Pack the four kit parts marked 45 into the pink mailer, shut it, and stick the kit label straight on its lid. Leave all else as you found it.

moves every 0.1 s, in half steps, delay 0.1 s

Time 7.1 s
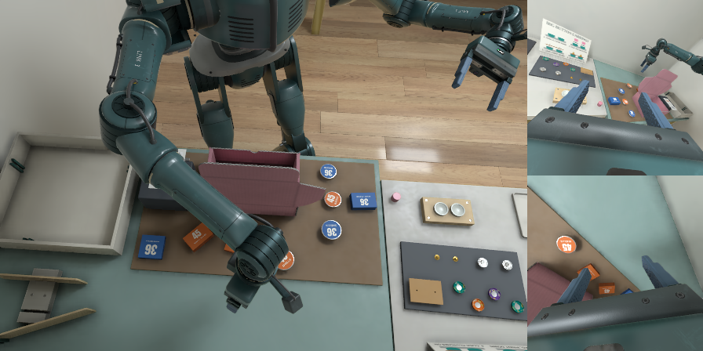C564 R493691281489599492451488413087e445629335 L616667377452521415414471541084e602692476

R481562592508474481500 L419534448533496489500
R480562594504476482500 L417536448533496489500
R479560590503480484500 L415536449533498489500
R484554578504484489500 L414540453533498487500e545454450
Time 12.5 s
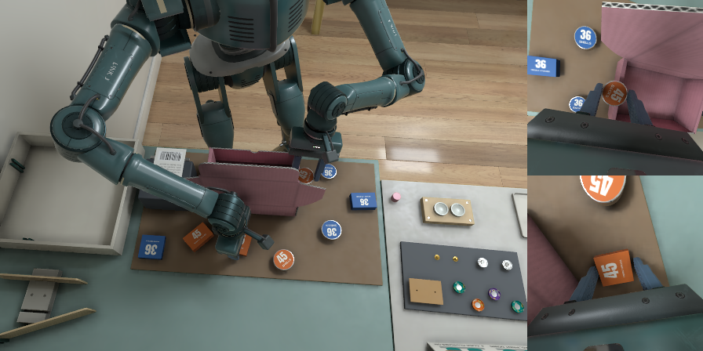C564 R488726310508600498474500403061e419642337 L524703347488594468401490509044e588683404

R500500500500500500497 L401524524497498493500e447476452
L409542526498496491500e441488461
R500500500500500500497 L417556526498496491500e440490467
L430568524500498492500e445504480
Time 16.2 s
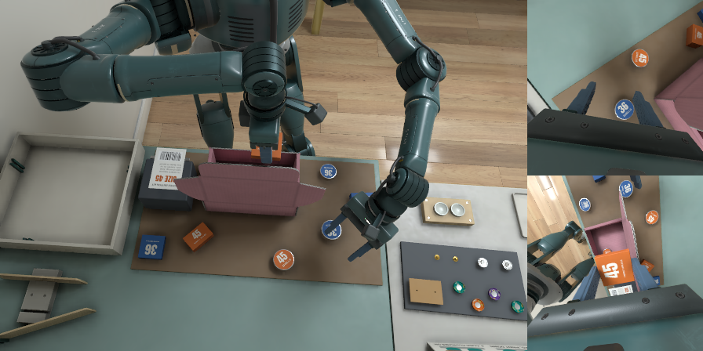C564 R504658343506600500492501400056e425609342 L543709304452583472438491578067e590663393

R516596540500498498500 L406518472487514505500
R514604530500498498500e520534484 L393508492485516503500
R513604517e524536485 L403496506487518501500
R512606509500498498500e522542484 L417488515489520504500
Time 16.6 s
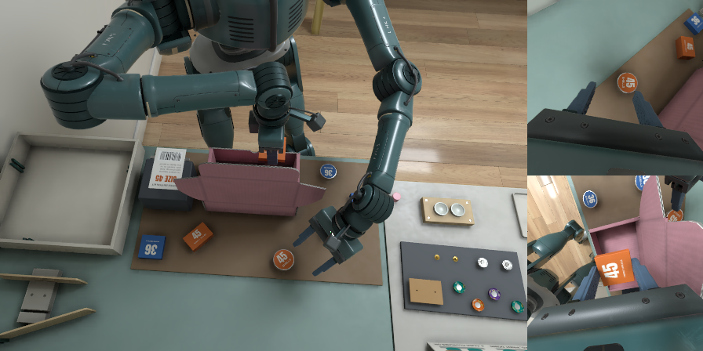C564 R508680351507600501493501400056e430616339 L523712299446579470447496585067e576665387

R512606502498498498500 L444488513491516502500
R509606496 L474494507
R508606493498500498500
R506606491
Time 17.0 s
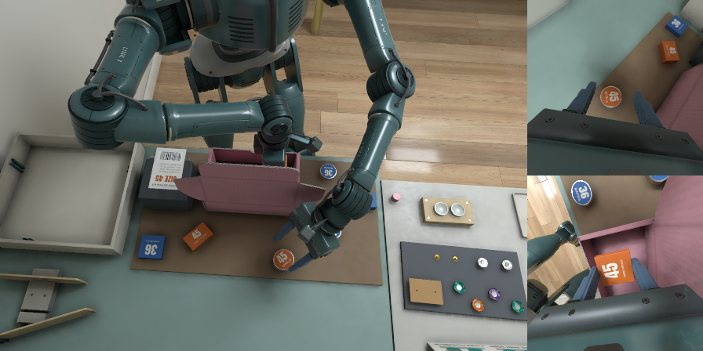C564 R510703351508600500495501400056e435626335 L513710301443577471455500589067e573666386

R506592493
R505574495e519534496
R503552496
R500534498
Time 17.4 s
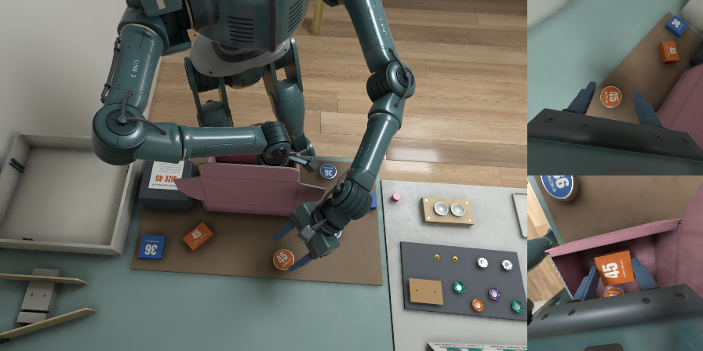C564 R511721350508600500495501400056e439636334 L514710301443577471455500589067e573666386

R500520498
hold
hold
hold
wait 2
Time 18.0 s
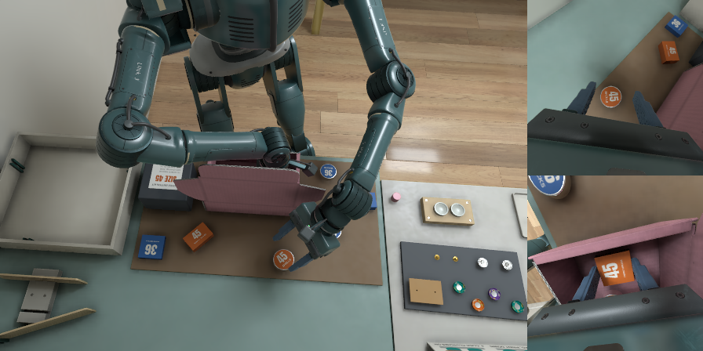C564 R511725349508600500495500400056e440639334 L513710301443577471455500589067e573666386

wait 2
R498498502500500500513
hold
R500500500
hold
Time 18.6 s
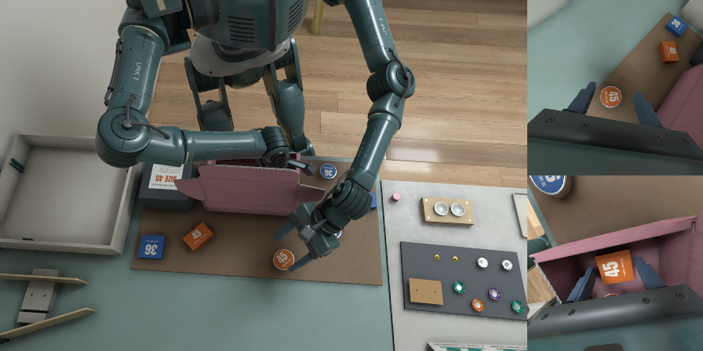C564 R511724349508600500494500400069e440639334 L513710301443577471455500589067e573666386

R500488500 L500510498500500500497
R498464502 L500528498
R494438501498502500500 L498544498
R485416505498504502500 L498552498500500500497
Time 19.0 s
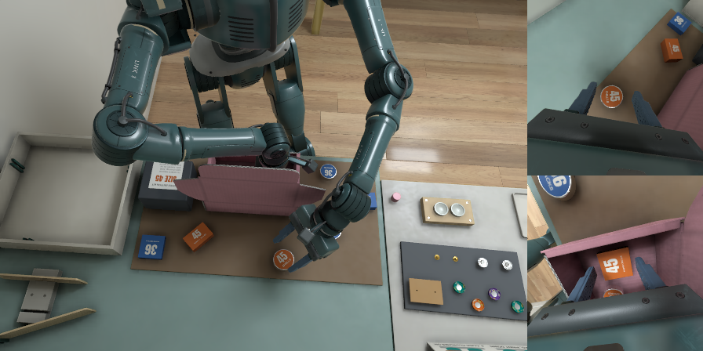C564 R511719350509600500494500400069e439637334 L513714301443577471455500589064e572667386

R474404509498508502511 L500548498
R463402511498512502500e456440515 L500538498
R453404511495514503500 L500524498500500500497
R445410511495516505500 L500512500
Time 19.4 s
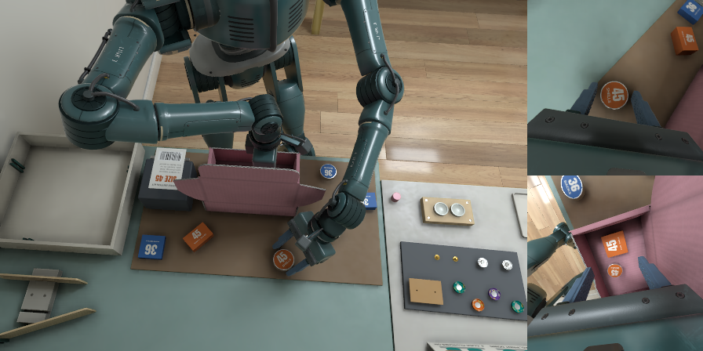C564 R504699351508600497487498401080e431626336 L513723300443577471455500589058e568671386

R437414507497520505500 L500504502500500500497
R430418502497522505500
R422424494497524505500 L500498500500500500497
R417430487498524508500
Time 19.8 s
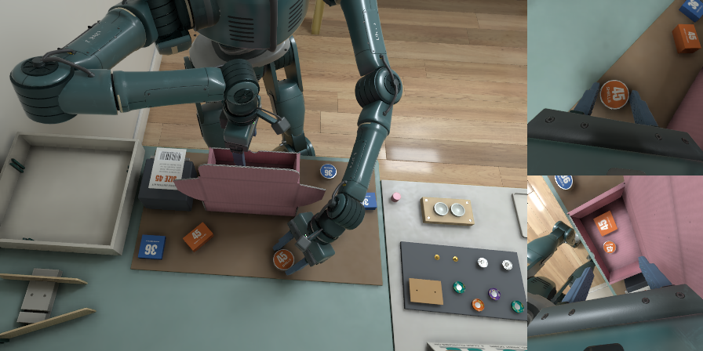C564 R490681353504600492473494404080e417617342 L513724300443577471455500589052e567671386

R415438476499524506500e421496547 L500500498500500500497
R414446463501526506500e422504549 L500500500
R414458451503526505500e431518545
R417470438505524505500e443526537 L500500500500500500497
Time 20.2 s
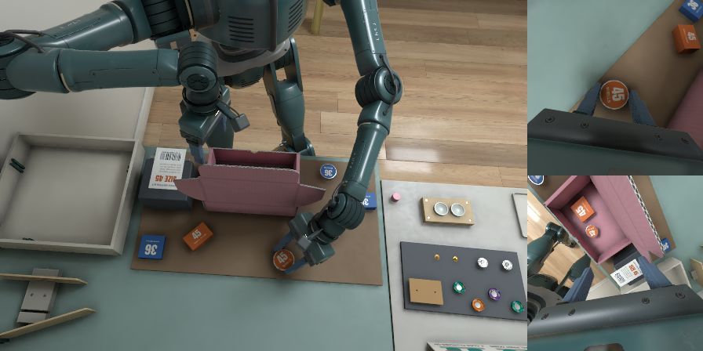C564 R472668347499600492456492411080e399616352 L513724300443577471455500589050e567671386

R423486427505524505500e457526528
R431502420505522503500 L500500500500500500496
R446522417506518501500 L500500500500500500508
R460542416508516500500
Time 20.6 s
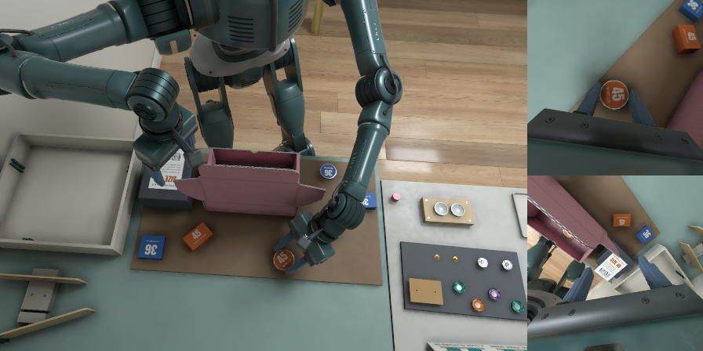C564 R456665331496600496442495419080e389621359 L513724300443577471455500589049e568671386

R477562424506514499500
R492578433504512499500
R507592446500510498500
R520600461501508496500e524516474
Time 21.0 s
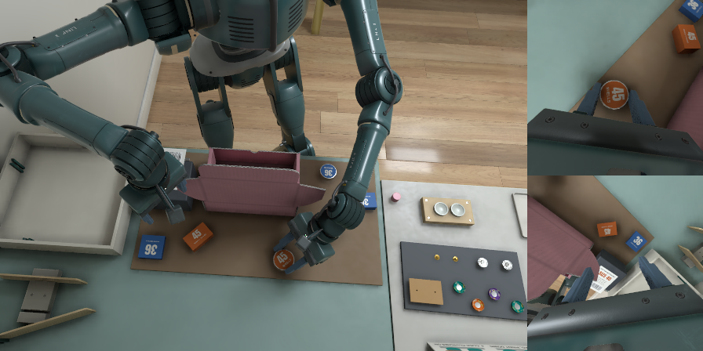C564 R452679316497600502434500425080e390626356 L513724300443577471455500589049e568671386

R529604478499508496500e526514475
R534604493496508497500
R534594505496510499500 L500500500
R530576510496512499500
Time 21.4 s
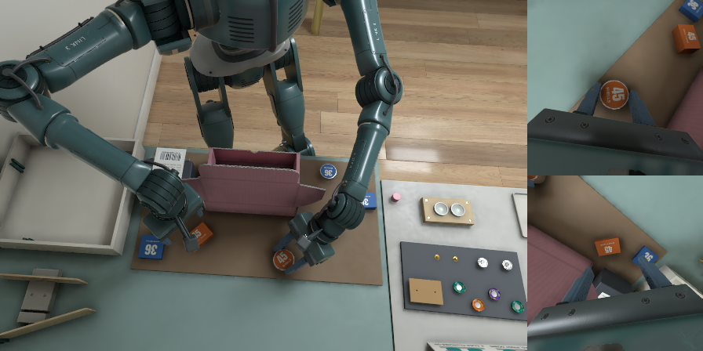C564 R459701312500600501429501429080e395630351 L513724300443577471455500589049e568671386

R522550511498510500500
R511522506
hold
hold
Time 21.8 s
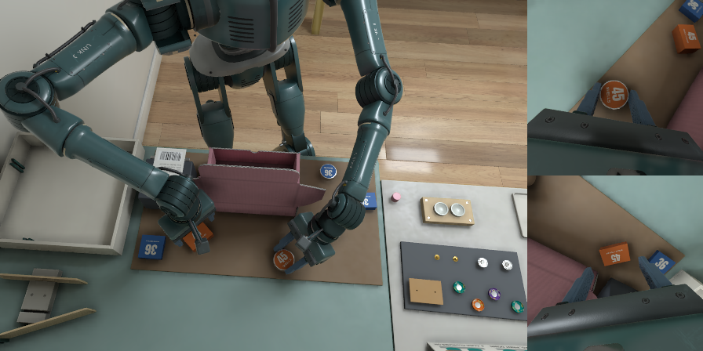C564 R463709314500600500426500433080e399633348 L513724300443577471455500589049e568671386

R500520498500498500497 L514486501504500501500
R501540496500498500496 L534472503508500500500
R500552498500498500500 L564464507516498499500
R500554498500498500497 L585464516522498501500
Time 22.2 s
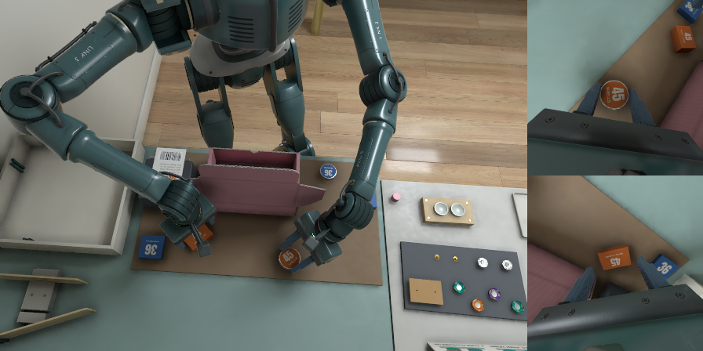C564 R463715313500600500426500432076e400634347 L518720301443578474455496589049e569670386

R500548498 L596464528525496499500
R500534500498500500497 L596464539523494497500
R500516500 L587462553522490494500
R500506502500500500497 L574462565520486494500
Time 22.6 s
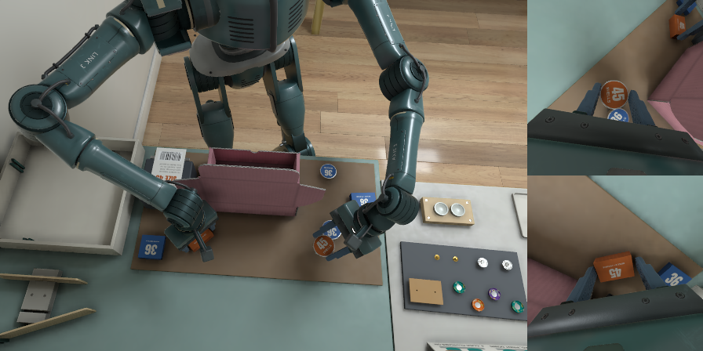C564 R463724313500600500427500432070e402638345 L538712307444582486452482586049e580664388

L552464574512484490500
R500500500500500500497 L530466582506482489500
L500470588500480490500e570504564
R500498500500500500497 L473474588496478489500
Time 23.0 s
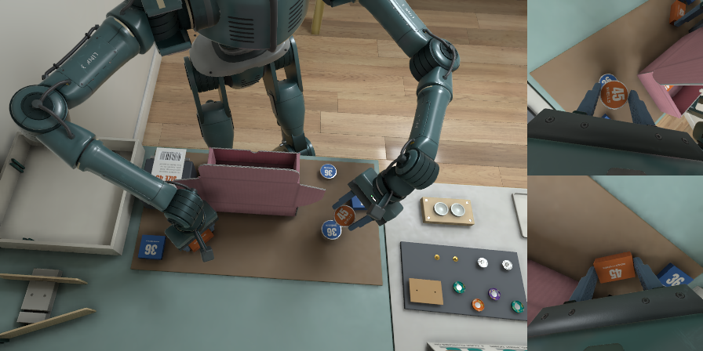C564 R463724313500600500427500432064e402638345 L548704324453587486440480577049e598662399

L448478583490478490500
L429484575488480491500
R500500500500500500497 L413490564485482495500
L405496552482482496500
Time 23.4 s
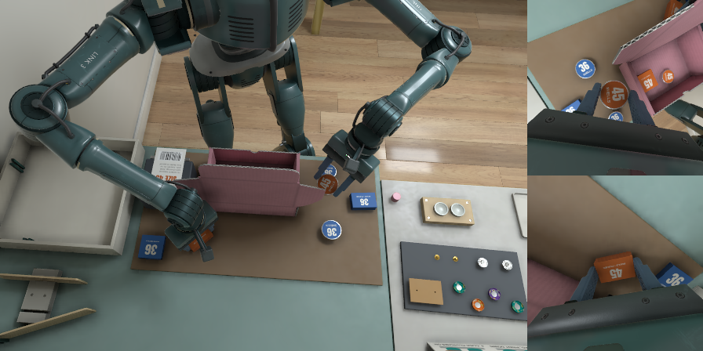C564 R463724313500600500427500432062e402638345 L536700341463589473427490568049e607662409

L398504536482484498500
L393514523481486502500
L392524510483488505500
L396534497482490507500
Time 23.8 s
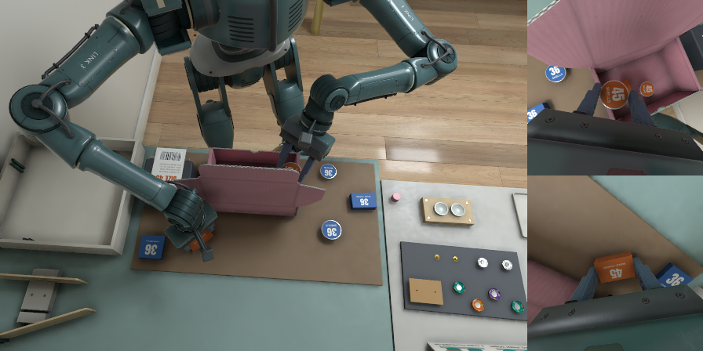C564 R463724313500600500427500432062e402638345 L514702348468584457420499560049e600667404

L406548480484492507500
L418562473488496508500
L441568471492498509500
L463566474494500507500
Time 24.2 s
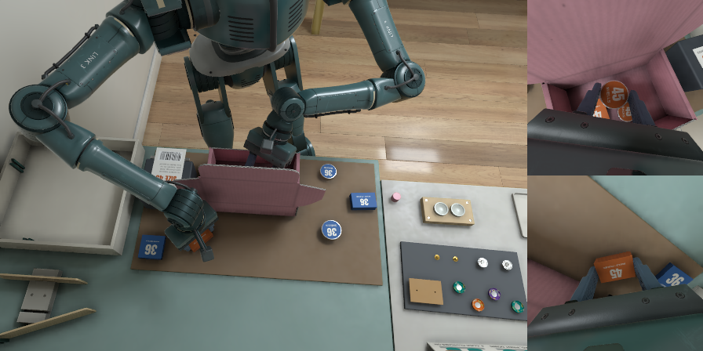C564 R463724313500600500427500432062e402638345 L495713344466578448417501555049e585678397

L481552482
L494536491
L499518496
hold
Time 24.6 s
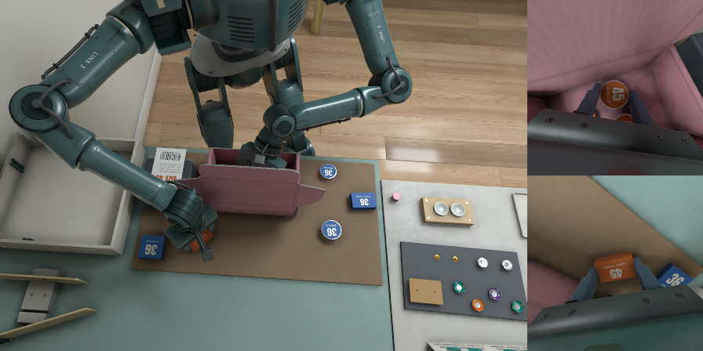C564 R463724313500600500427500432062e402638345 L491723341464577447417500555049e580684399

hold
hold
L502500500500500500513
hold
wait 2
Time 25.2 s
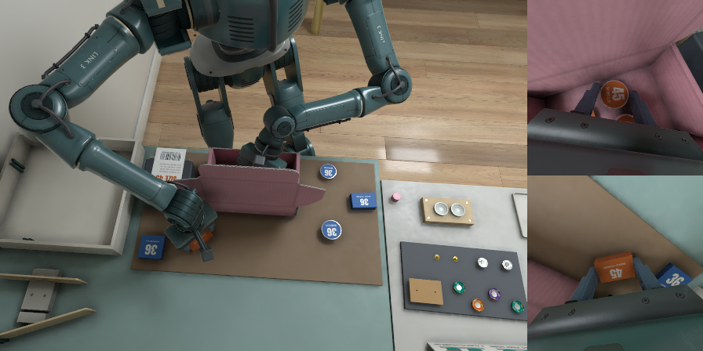C564 R463724313500600500427500432062e402638345 L491723341464577447417500555058e580684399

R498488498 L504488503
R493468494 L508470510500502498500
R486442491502498498500 L513456515501510496500e523468488
R477420485505494497500e475470519 L523452519502518492500e533454487
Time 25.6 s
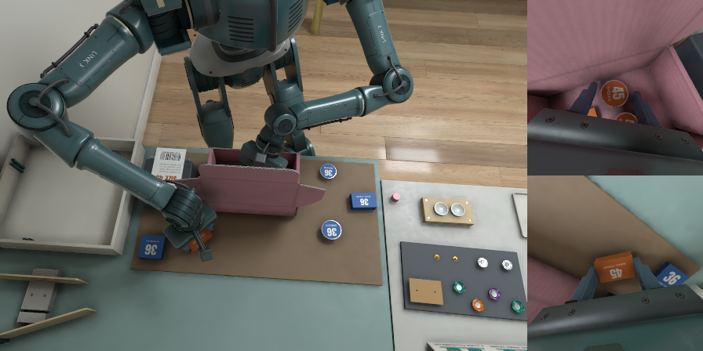C564 R462721313500600500427500432062e401637346 L492720342464577447417500556062e581683399

R470406486507492497500 L531450519502526488497
R468400489507490497500 L537446518503532484500
R470398498507486497500 L541442517506532483497
R474398509506482499500 L546436514506532483500
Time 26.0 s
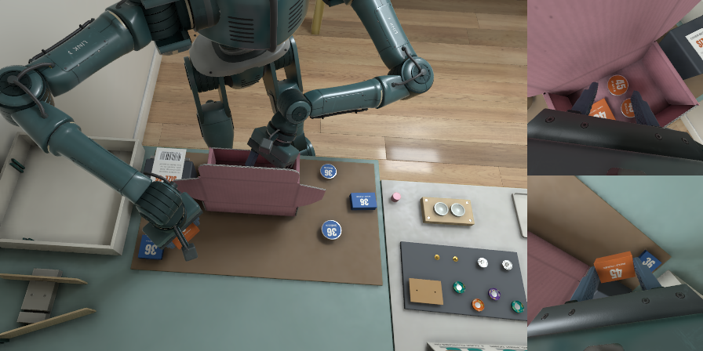C564 R456702310502600504431504428062e395631351 L498709346461580455429506570059e589672396

R479400520504480499500 L551430511506532483497
R487402534504476499500 L554426507508532481500
R496410548502472498500e483478521 L555422501508532479497
R507420563500468500500e486476519 L558418496508530479500
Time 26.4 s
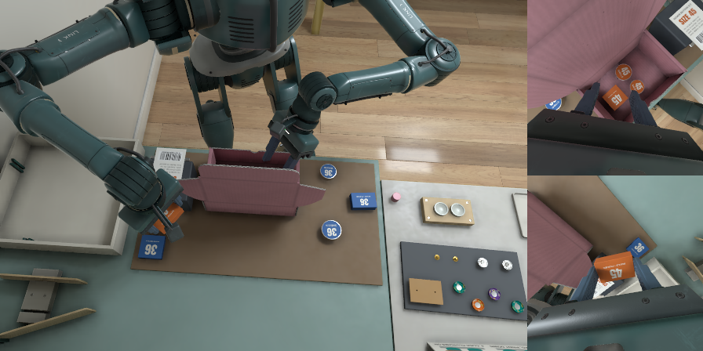C564 R451680314502600508442507419062e390628356 L509694349463587467449510585054e597657396

R519440574500468502500 L559422490510530480497
R532456580498466502500 L557426479513530478500
R542478582496468499500 L551440470513528478497
R550500582496470499500 L545454460513528478500
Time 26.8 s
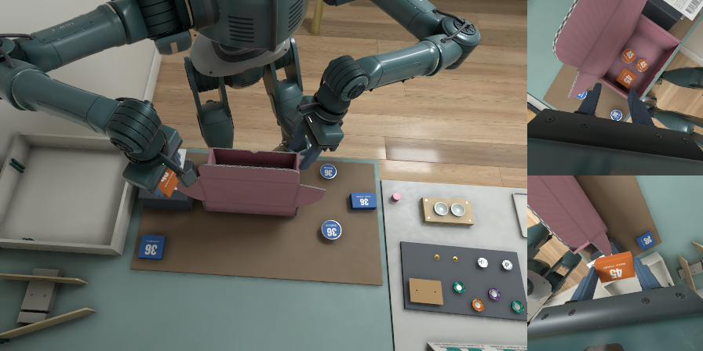C564 R455666329500600506464506407062e388624359 L522677346470594481471510595048e599643395

R555524577496472499500 L537474452515528479497
R558546565496476499500 L530496445515528479500
R554566552496480499500e539492469 L523512448512526480497
R551580539498484500500e544498464 L517518459507524485500
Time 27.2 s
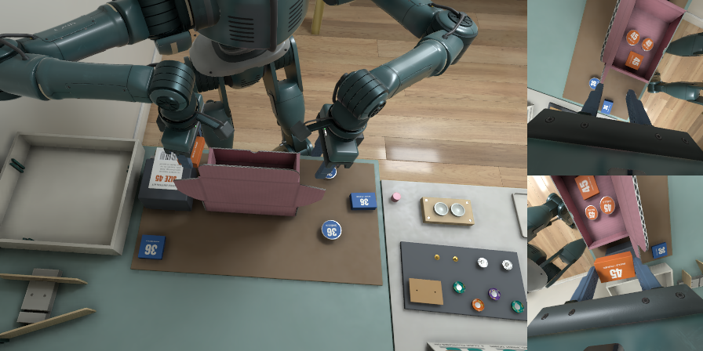C564 R466670346499600502484502401062e393622355 L530671336482598496493503600042e590635389

R546592526498490498500e544508464 L510516471504518491497
R538600514498494498500 L505508487501508494500
R529604506498496498500 L501502496500500498497
R522606501
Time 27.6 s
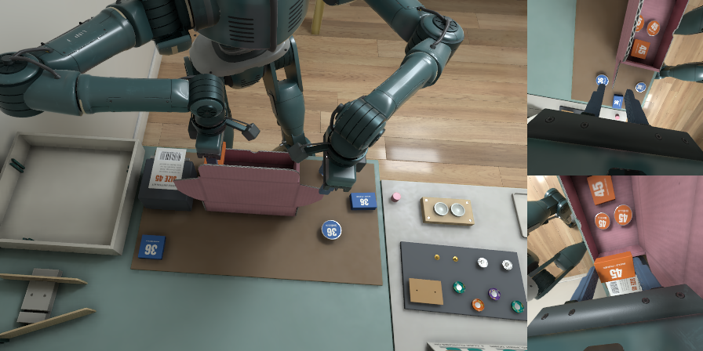C564 R476689352499600500493500400062e402623348 L532674330489599502507498600036e583634386

R517604495500498498500 L500500500500500500497
R511600494
R505586495e526534485
R502564498
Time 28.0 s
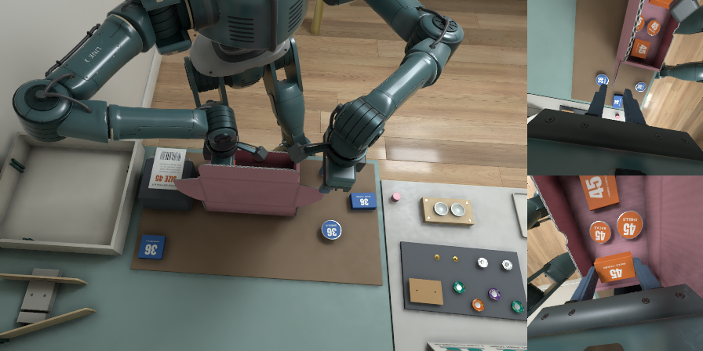C564 R480711351499600500495500400062e409633342 L532674330490599503506498600030e583634385

R500542500
R500528500
R500518500
hold
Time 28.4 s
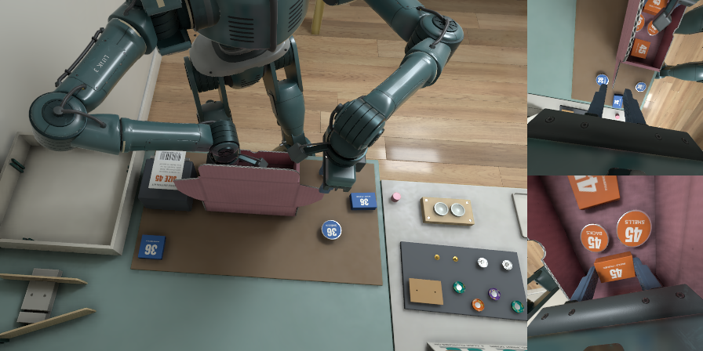C564 R480722351500600500495500400062e412637340 L532674330490599502506498600030e583634385

hold
hold
R500500500500500500513
hold
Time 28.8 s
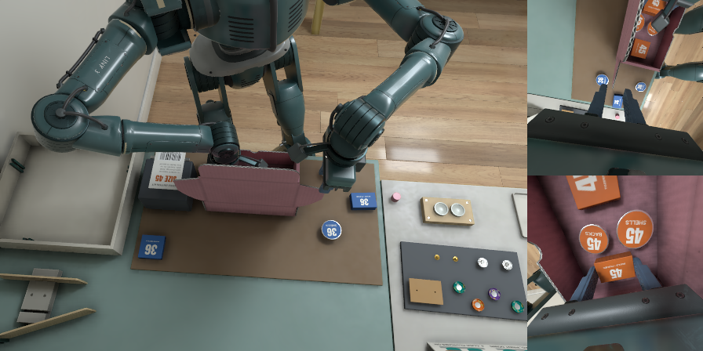C564 R480723351500600500495500400062e412637340 L532674330490599502506498600030e583634385

hold
hold
R500486500
R500464500
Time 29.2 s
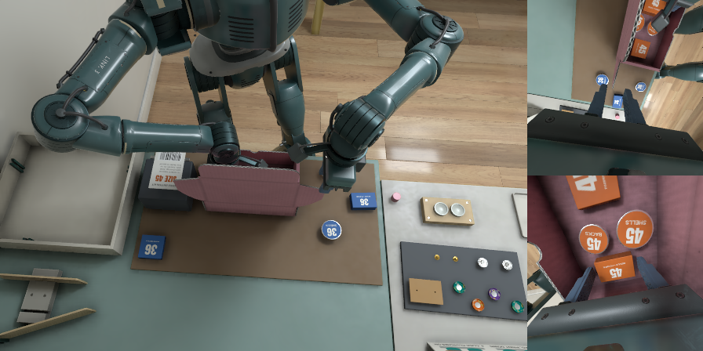C564 R480723351500600500495500400075e412638340 L532674330490599502506498600030e583634385

R500438500
R498414502498500500500
R495398503498500502497
R489396504498502502500e475450521
